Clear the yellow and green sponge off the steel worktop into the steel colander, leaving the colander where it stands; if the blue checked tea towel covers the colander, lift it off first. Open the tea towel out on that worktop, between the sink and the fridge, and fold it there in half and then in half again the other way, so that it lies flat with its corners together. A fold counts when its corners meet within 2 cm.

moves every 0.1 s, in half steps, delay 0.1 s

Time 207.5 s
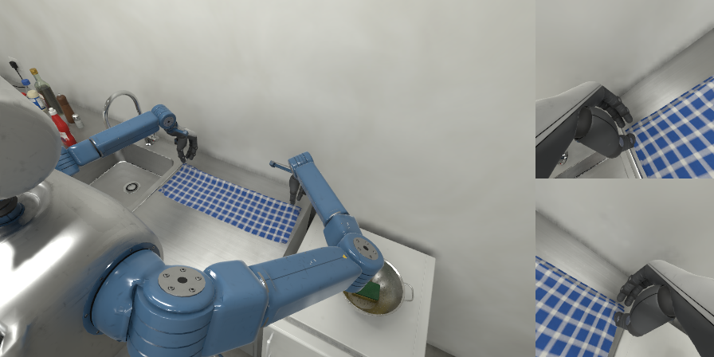C546 R537755462490597478540524588016t522549675i533586677m509588677r486557592l470555584e559671338 L405753529488597479452476416016t522451675i533413677m509413677r486443592l470445584e316686436

R471490445512466499500t501512496i499493498m500494498r500501497l501501497 L471494437508532490500t501490497i499506499m500505498r500499498l500499498
R469494439514464499500t500497501i500501500m500500501r500500501l501500500 L469496433507536488500t500503501i500499501m500499501r500500501l500500501
R469496437514464499500i501503501 L467498432507536488500t500497499i500501500m500502500r499500499l500500499
R471496437514464501500m500504502r500500503l500500502 L467498432507536488500t499509503i501496501m500497502r500501502l500501502
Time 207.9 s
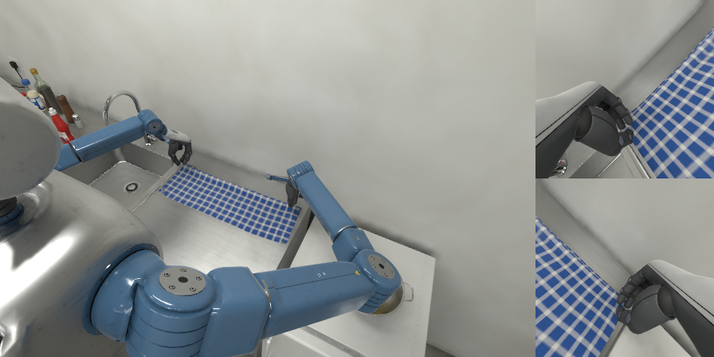C546 R532753453496599485520516597005t522556673i532582676m509583676r486558591l470556582e564671327 L400752518490599488434484427008t522446674i533417677m509416676r486442592l470444583e302685430

R471498439514464501500r500500501l500500501e523486441 L467498433507536488500r500500501
R471498439512466501500 L467500435508534490500
R471498441512466499500 L469500437506534490500
R478498449510470500500 L473500445504528490500
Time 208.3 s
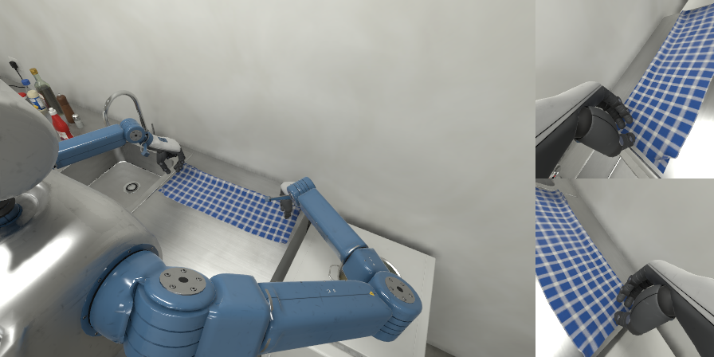C546 R526752441499600495494505600019t522546677i534587678m509587678r486557594l470555585e569668312 L394752505496600497416495446020t521454677i534413678m509413678r486443594l469445585e286681421

R484498463506478502500 L480498461502520492500
R491500476504488502500 L489500477502512496500
R496500490 L494500490500506498500
hold
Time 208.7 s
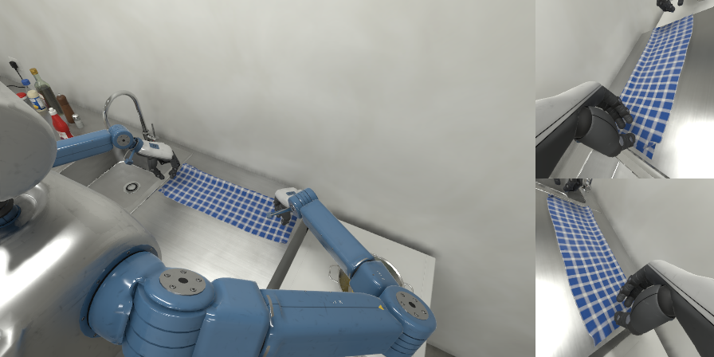C546 R522752433501600501478499598020t522546677i534587678m509587678r486557594l470555585e572666304 L390752496500600501408501460020t521454677i534413678m509413678r486443594l469445585e277676416

L500498498
hold
R500498496
hold
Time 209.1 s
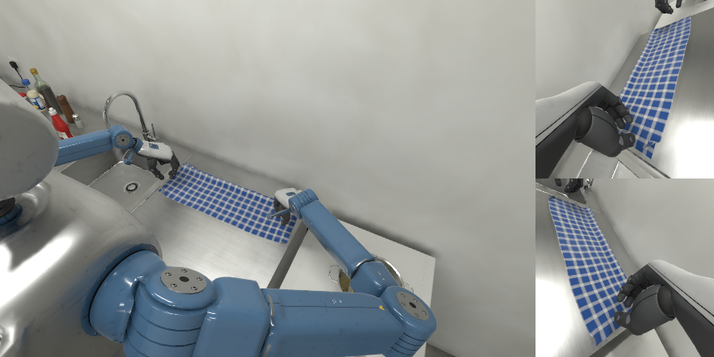C546 R522752433500600501478499597020t522546677i534587678m509587678r486557594l470555585e572666304 L390752496501600501408501461020t521454677i534413678m509413678r486443594l469445585e277676416

R500498494 L500496494
hold
hold
hold
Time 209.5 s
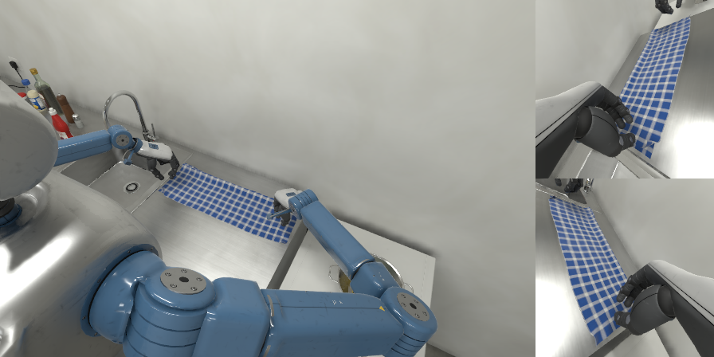C546 R522752433500600501478499598020t522546677i534587678m509587678r486557594l470555585e572666304 L390752496501600501408501461020t521454677i534413678m509413678r486443594l469445585e277676416

R500510490504498502500 L504510490502504494500
R501522480510498504500 L509524484503506488500
R503532472516500503500 L515538475507508484500
R501536472518502503500 L519542473509510482500
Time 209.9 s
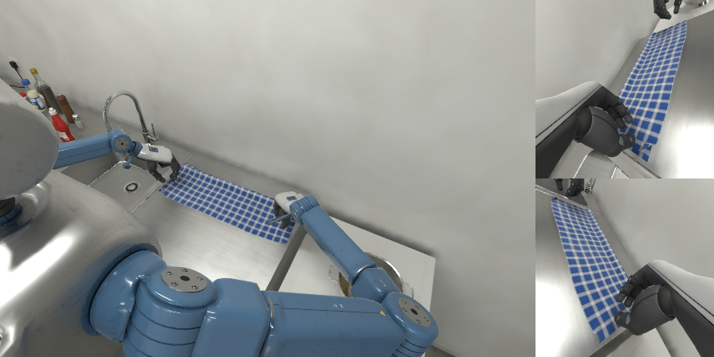C546 R522755431499600505477495597020t522546677i534587678m509587678r486557594l470555585e572667301 L391755494507600502407507464020t521454677i534413678m509413678r486443594l469445585e276677414

R501536472516500503500 L513540475505508484500
R501532478514500503500 L505532486504506490500
R501524486508500504500 L496526492
R500520490 L490522494
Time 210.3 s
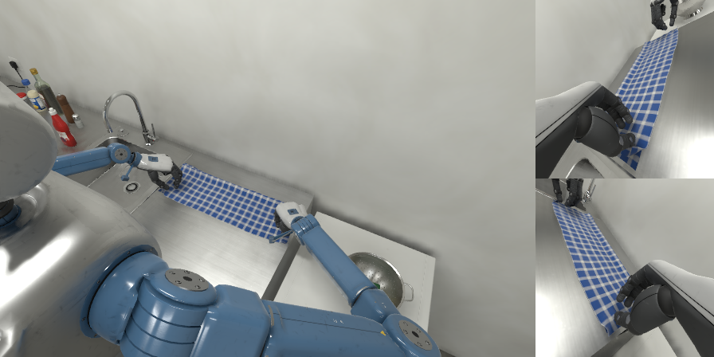C546 R522762426496599516478483596020t522546677i534587678m509587678r486557594l470555585e570671291 L394763490516599506406517470020t521454677i534413678m509413678r486443594l469445585e276682410

R502514494 L484512495
R500514494 L480504493
R500512494 L478500493
R500512494 L480498493
